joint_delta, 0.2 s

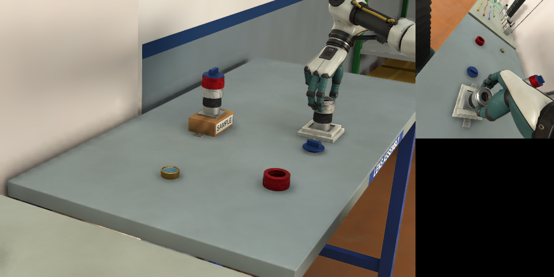R joints 55 31 44 56 -104 -90, 539 -420 82, 0 0 -100, 24 97 0, 44, tips 15 17 124, 24 75 125, 6 76 125, -10 43 56, -22 41 51. Torso joints 386. Base. Camera 53 1069 575, 44 -82 -36, -87 -49 4

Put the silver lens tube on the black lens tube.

R501499495498502497486t501523495i499488498m500487497r500500500l501500500 B500500500
